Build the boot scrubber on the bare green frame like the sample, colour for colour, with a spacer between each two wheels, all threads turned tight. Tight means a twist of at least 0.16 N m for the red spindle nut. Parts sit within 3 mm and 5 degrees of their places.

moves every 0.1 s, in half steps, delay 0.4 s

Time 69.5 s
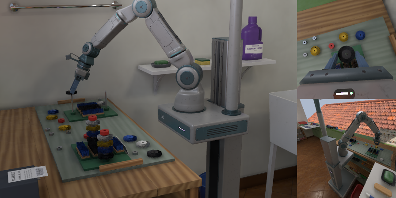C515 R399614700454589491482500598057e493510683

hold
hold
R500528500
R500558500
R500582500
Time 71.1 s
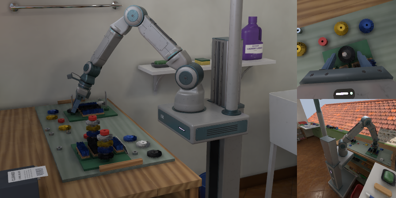C515 R399638700454589492482500598068e483521693

R499400489503502488492
R494394478502502484500
R489402464503502480490
R479432438504502478500
R469464417506502479492
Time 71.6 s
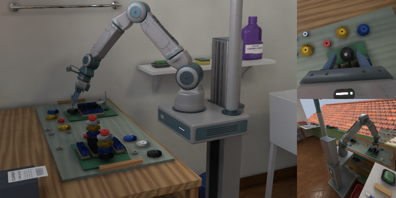C515 R399626700457590492483500599058e486516687

R464500403503502480500
R465524401503504480500
R468544406503504480500
R468552406504502478500
R469558409503502480500
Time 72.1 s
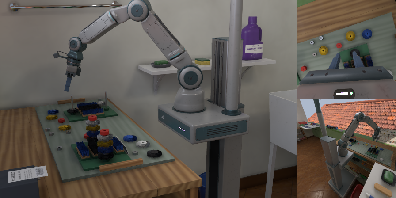C515 R396609689471595495484500599040e488513670

R470560413503502482500
R471564415503502482500
R472564422502502484500
R479558440501500490500
R488548461499500496500
